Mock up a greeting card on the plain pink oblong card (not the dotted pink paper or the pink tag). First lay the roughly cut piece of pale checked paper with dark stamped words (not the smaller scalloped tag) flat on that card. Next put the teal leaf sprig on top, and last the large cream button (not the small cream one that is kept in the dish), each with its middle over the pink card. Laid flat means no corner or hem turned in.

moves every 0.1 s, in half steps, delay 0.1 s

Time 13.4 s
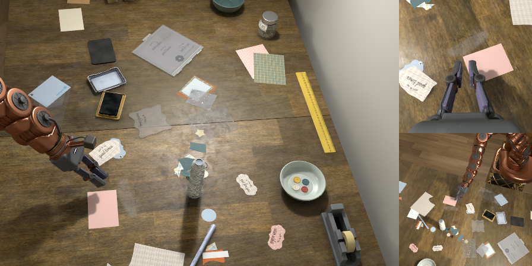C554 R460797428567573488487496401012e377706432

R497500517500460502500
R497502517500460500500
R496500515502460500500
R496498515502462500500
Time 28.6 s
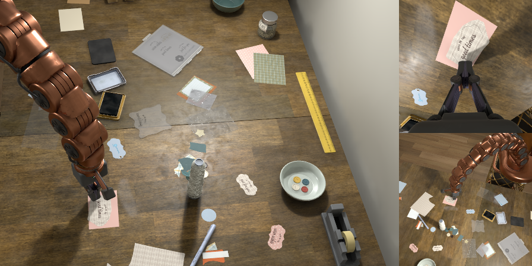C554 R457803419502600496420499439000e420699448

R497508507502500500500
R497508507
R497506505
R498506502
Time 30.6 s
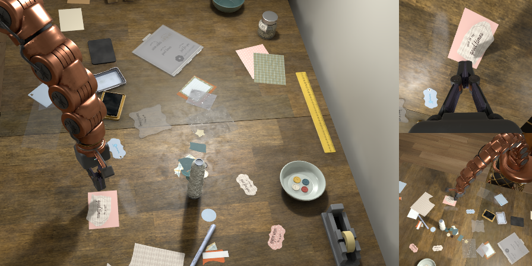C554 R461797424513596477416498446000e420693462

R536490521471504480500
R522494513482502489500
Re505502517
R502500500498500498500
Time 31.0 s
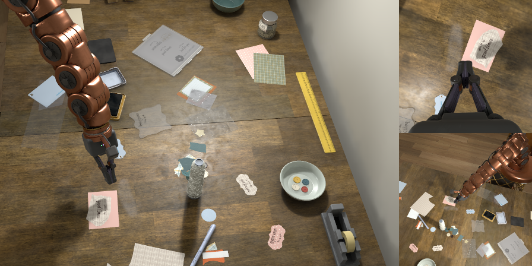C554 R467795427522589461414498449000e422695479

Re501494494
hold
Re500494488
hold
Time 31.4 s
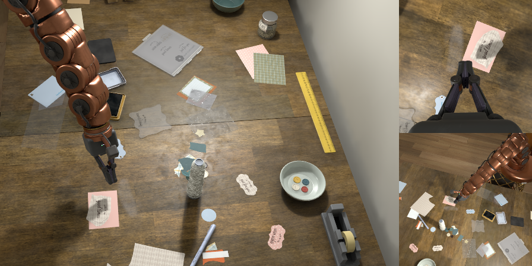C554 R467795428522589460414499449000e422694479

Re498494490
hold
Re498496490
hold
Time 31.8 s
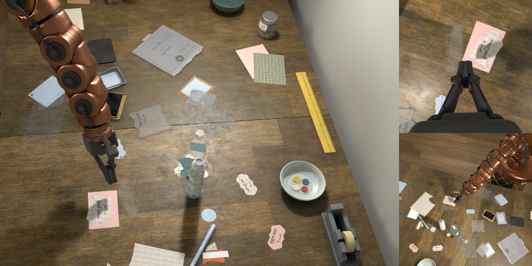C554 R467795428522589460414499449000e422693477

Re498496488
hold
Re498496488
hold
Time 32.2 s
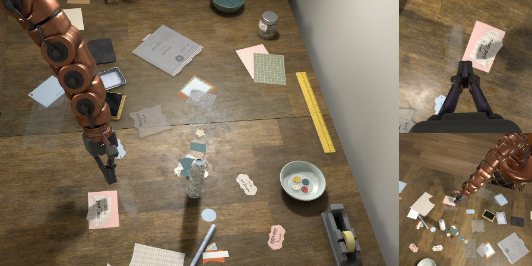C554 R467795427522589460414499449000e422692474

Re496496488
hold
Re496498488
hold
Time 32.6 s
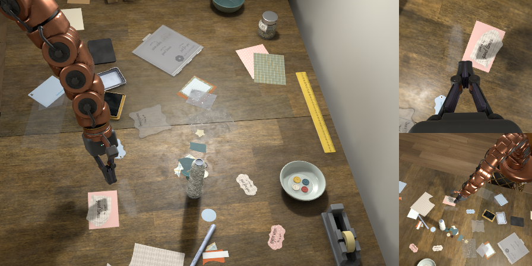C554 R467795428522589460414498449000e421691472

Re494498487
hold
Re494498487
hold
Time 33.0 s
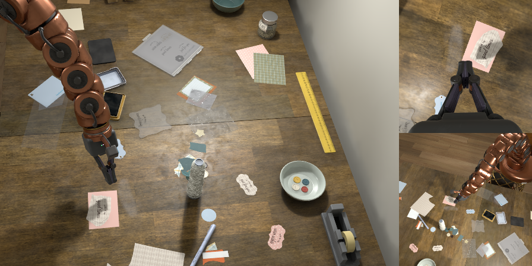C554 R467795428522589460414499449000e420691470

Re492500485
hold
Re492502485
R500498500
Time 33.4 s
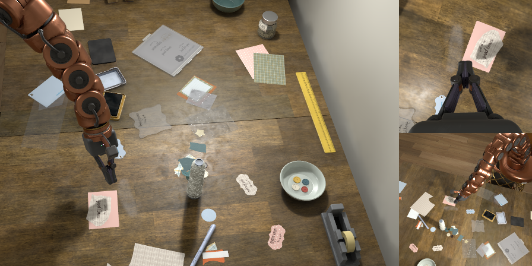C554 R467795428522589460414499449000e419691467

Re489504483
hold
Re489506483
Re487508482
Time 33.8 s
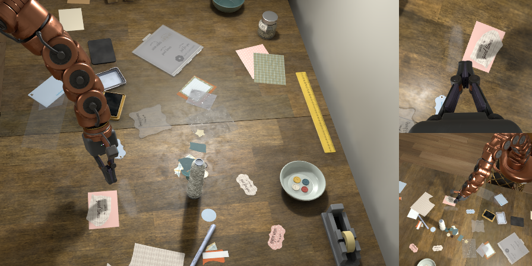C554 R467795427522589460414499449000e417692464

Re487510482
R502502502498500500516e490510489
R515498508491498493500e507504517
R530496513482498489500
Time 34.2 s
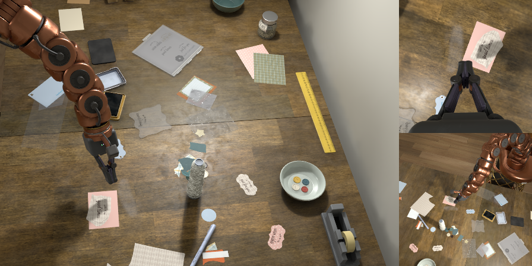C554 R468795428523588460414499448000e414693461

R535498519479496485500
R540498520479492483500
R540498520481490485500
R544502521483486484500
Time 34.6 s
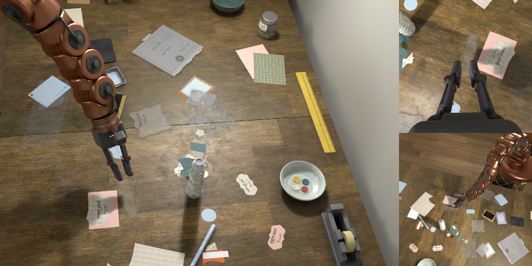C554 R475794432535578448417500445016e422694474

R548502521483482484500e526534565
R550506523483478484500
R556506522485474484500
R558506521488470486500
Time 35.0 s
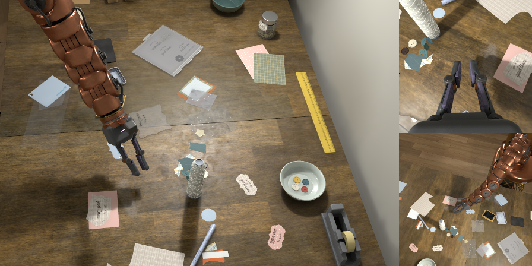C554 R486795436550567445425501434016e427701488

R562506521490468487500
R562504519490466487500
R561504515492464489500
R554506512495468491500
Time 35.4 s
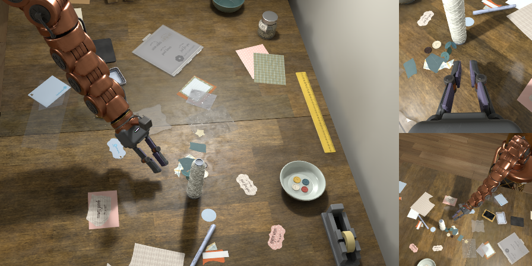C554 R498797441567558454443500418016e430707485

R537500502497480492500e506516475
R520496497497490494500
R510498498499494496500
R510500498500494498500
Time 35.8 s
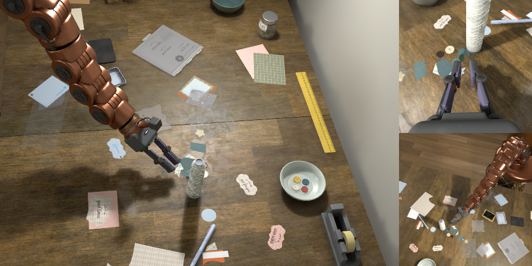C554 R505798442575554462455500411016e431711480

R515492494498494498500
R517490493497494496500
R510502502500496498500e484540551
R503514508502496500500e475546546
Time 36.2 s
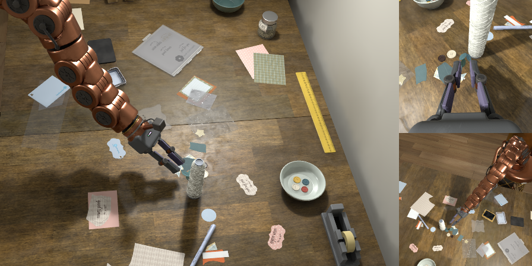C554 R508797441577553464458500409016e431713482

R503518508502494502500e470548527
R505516505500494500500e475544510
R505512507500494500500e478534499
R511516504502494500500e487524484
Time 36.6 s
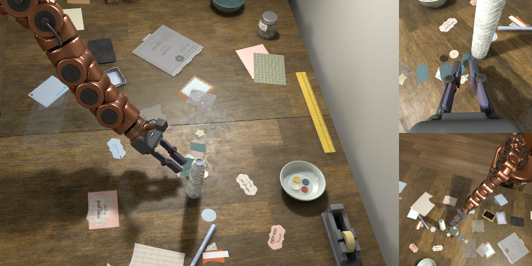C554 R509799442578553466460499408016e427721488

R524518498e509514468
R527522494e521512464
R517512495e513506480
hold
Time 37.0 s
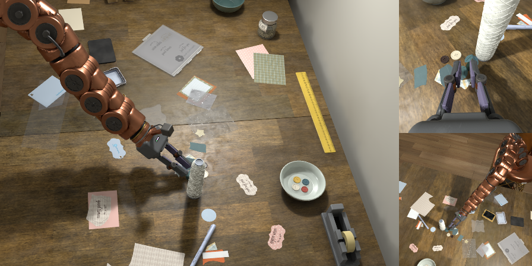C554 R514802442578553468462500407016e428724483

hold
R500498500
hold
hold
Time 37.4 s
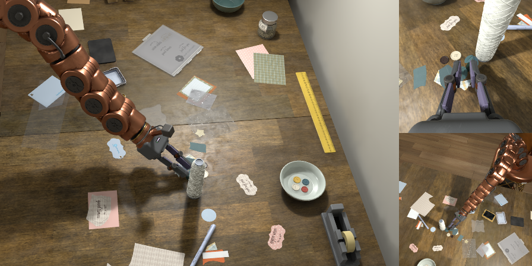C554 R514802442579553468462500407016e428725482

R508510497
R514518496
R510518496
R504508499
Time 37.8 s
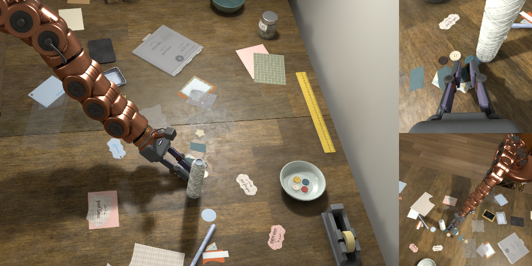C554 R516805441578553468462500407016e430726480

R504504499
R508504501
R512504502
R514504502e503508491
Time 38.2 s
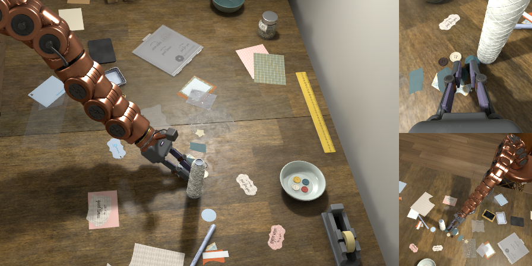C554 R517805441579553468462500407016e431727479

R516504501e503508491
R514504500e506508489
R516504500
R516504498
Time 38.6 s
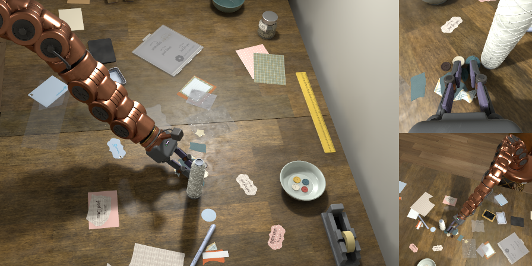C554 R520805441579553468462500407016e432728477

R510498498
R502494502
R491490507
R480490513
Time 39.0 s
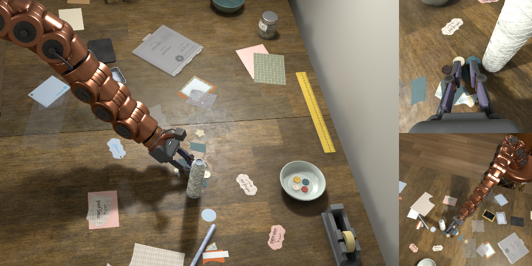C554 R521805441579553468462500407016e433728477

R481494509
hold
hold
hold
R502502500500506500500
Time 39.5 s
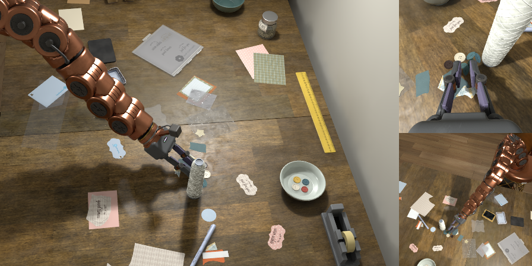C554 R518804443579553468463500407016e430727480

R500508500500510500500
R498514500
R496514499
R504508497
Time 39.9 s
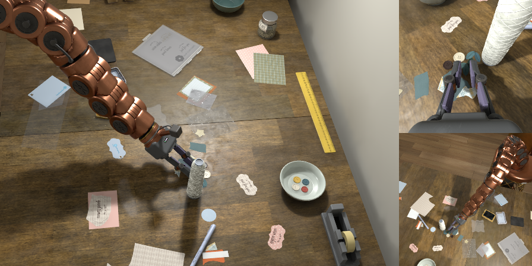C554 R518805443577553465459500409016e433727481

R508502497e501506492
R510502496e499506492
hold
R504502497
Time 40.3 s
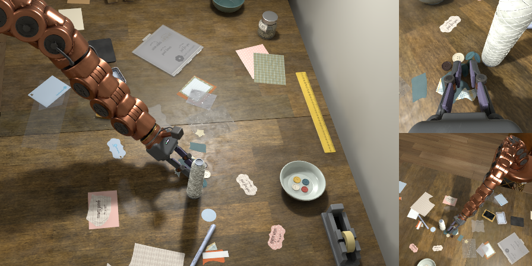C554 R520805442577553465458500409016e433728480

hold
hold
hold
R500502498500500500495
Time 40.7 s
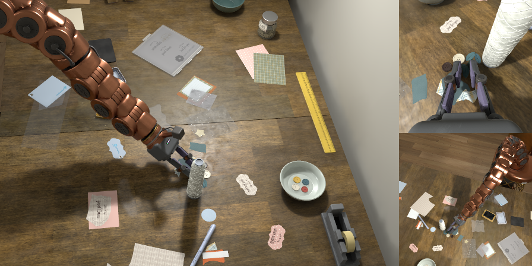C554 R520805442577553465459500409016e434728480

hold
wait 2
R500500500
R500496500
R502488502
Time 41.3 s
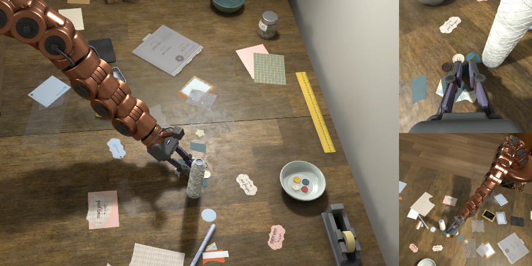C554 R520805442577553465459500409013e434728480

R503480508
R504482510
hold
hold
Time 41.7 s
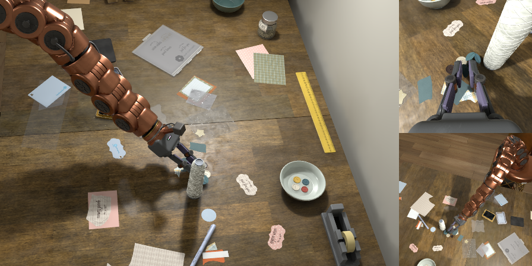C554 R521802443577553465459500409013e433725482

R500500500
hold
R493492505
R478482516
R455474513500504500500e474476551
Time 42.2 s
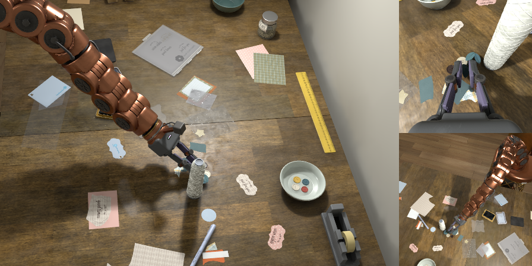C554 R520802444577553465459500409013e433725482

R433472500500512500500e480466564
R417476489500518500500e477466570
R407478478498524500500
R404486468498526502500
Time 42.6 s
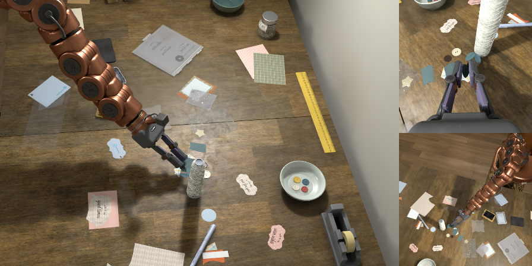C554 R507796444575553460453501412013e427719494

R407488460498528500500
R407492452500530500500
R411496449498528500500
R410500443498528502500
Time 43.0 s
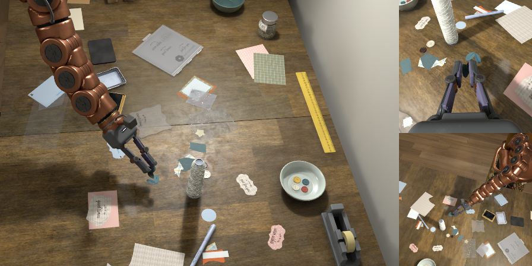C554 R487794437567553448438501422013e423715502

R416504442498528500500
R418514442498526500500
R427526445498522500500
R442532452498516500500
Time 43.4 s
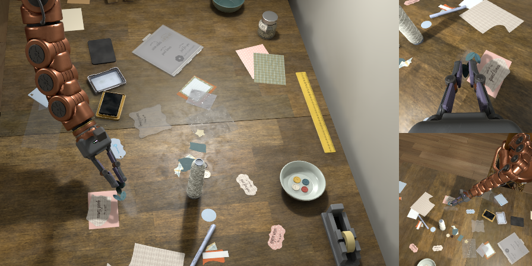C554 R469796425556553436425501434013e421715500

R465536469
R482534487500504502500
R493524497
R498512500
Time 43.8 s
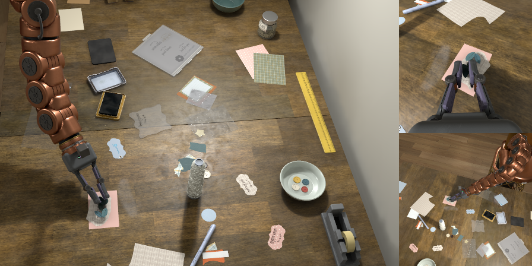C554 R461803418551553432420500440013e422721495

Re497510507
hold
hold
hold
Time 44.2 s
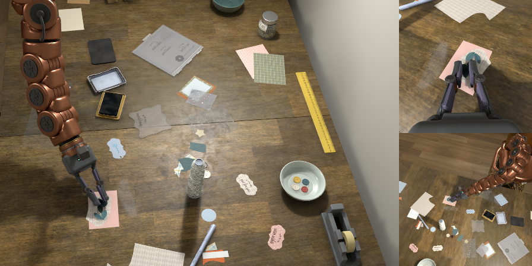C554 R460805418551553432420500440013e422723496

R500500500500500500505
hold
hold
hold
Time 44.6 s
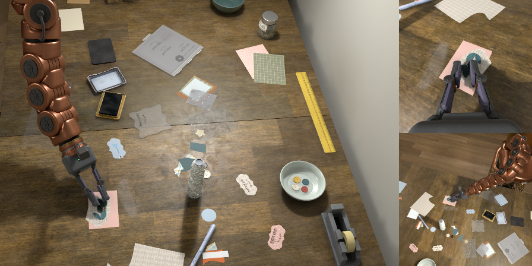C554 R460805418550553432420500440018e422723496

R500496500
R500490500
R505480503500498500500
R514468512500496500500
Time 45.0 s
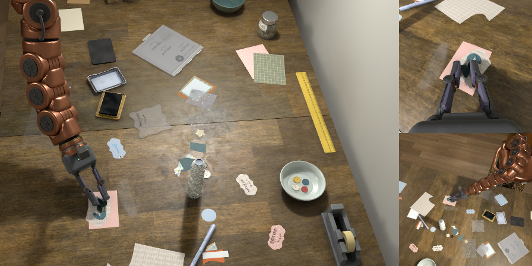C554 R460804418550553432420500440018e422722496

R534464525503492504500
R559468541505488505500
R579476550505484505515
R590484555507480507500
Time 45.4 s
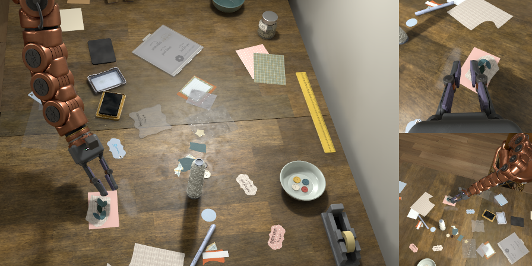C554 R467797423553556436423499436018e421715499

R591492553507480507500
R595494548507480507500
R583498540507482505500
R561498525505486503500e514494474
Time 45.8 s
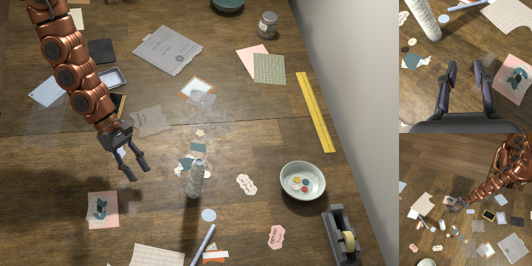C554 R486795434557561446432498426033e423714501

R542496512e514494475
R538498510504492499500
R539500516504492501500
R537502515504492501500
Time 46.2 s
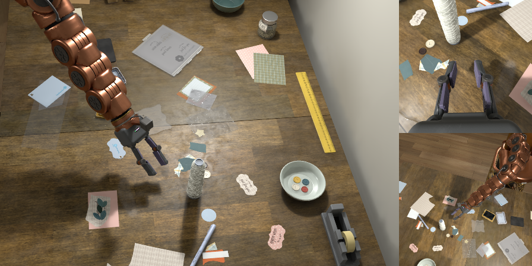C554 R496795439560564451438499422033e425713498

R532506513502494502500
R541504514502492502500
R551504516503490504500
R555506516503490504500
